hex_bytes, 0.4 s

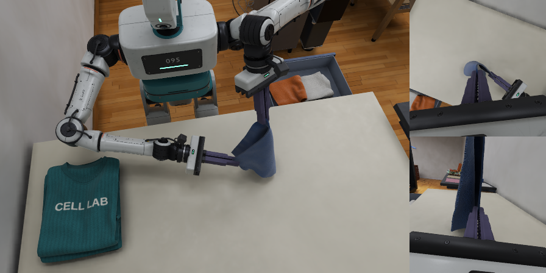R 91 927 379, 98 12 -13, -13 0 -99, 3. L 153 703 420, 18 93 -32, -78 -7 -63, 3. Base. Camera 1871, -2 89 46, 100 2 0

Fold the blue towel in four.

8118027C780E7B9806FFF7FB8018037EA816889FFF800800800
